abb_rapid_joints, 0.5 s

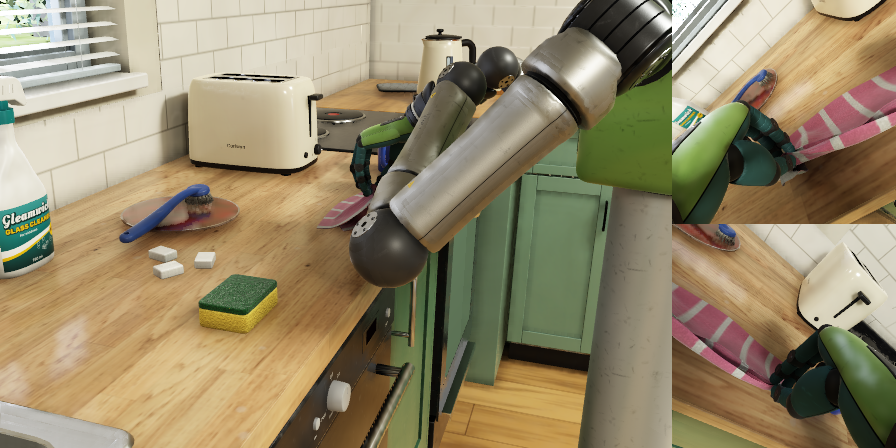R joints 45 41 -60 134 22 -88 61, 456 -92 73, 17 4 -98, 96 21 17, 0, tips 14 37 124, 22 49 125, 5 49 125, -12 47 122, -27 49 110. L joints 36 30 -57 138 3 -114 70, 425 111 69, 17 3 -98, -97 -19 -18, 0, tips 16 -44 124, 21 -58 125, 4 -53 126, -13 -50 121, -27 -52 110. Camera -150 1097 391, 52 -79 -32, -83 -55 1
T_ROB_R: MoveAbsJ [45.5,41.2,-60.3,134.3,21.6,-87.8,61.0], vmax, fine, tool0;
T_ROB_R: g_MoveTo 0.0;
T_ROB_R: Set_thumb [14.4,37.0,123.8];
T_ROB_R: Set_index [21.8,49.3,125.3];
T_ROB_R: Set_middle [4.5,48.7,124.8];
T_ROB_R: Set_ring [-12.4,46.9,122.0];
T_ROB_R: Set_little [-27.0,49.2,109.7];
T_ROB_L: MoveAbsJ [36.3,30.3,-56.9,137.7,3.4,-113.7,70.1], vmax, fine, tool0;
T_ROB_L: g_MoveTo 0.0;
T_ROB_L: Set_thumb [15.9,-44.1,123.9];
T_ROB_L: Set_index [20.6,-58.1,125.2];
T_ROB_L: Set_middle [4.5,-52.9,125.9];
T_ROB_L: Set_ring [-12.9,-49.5,121.1];
T_ROB_L: Set_little [-27.3,-51.7,109.6];

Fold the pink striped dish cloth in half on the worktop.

T_ROB_R: MoveAbsJ [56.0,36.5,-53.5,131.5,44.3,-102.6,59.3], vmax, fine, tool0;
T_ROB_R: Set_thumb [17.0,56.9,116.1];
T_ROB_R: Set_index [19.6,36.1,119.3];
T_ROB_R: Set_middle [4.9,43.9,122.3];
T_ROB_R: Set_ring [-12.4,46.8,122.0];
T_ROB_L: MoveAbsJ [65.5,36.7,-68.4,137.3,44.6,-114.9,93.5], vmax, fine, tool0;
T_ROB_L: g_MoveTo 0.1;
T_ROB_L: Set_thumb [17.2,-64.1,114.9];
T_ROB_L: Set_index [20.1,-47.7,121.3];
T_ROB_L: Set_middle [4.8,-45.2,122.1];
T_ROB_L: Set_ring [-12.9,-49.8,121.1];
T_ROB_L: Set_little [-27.4,-51.9,109.2];
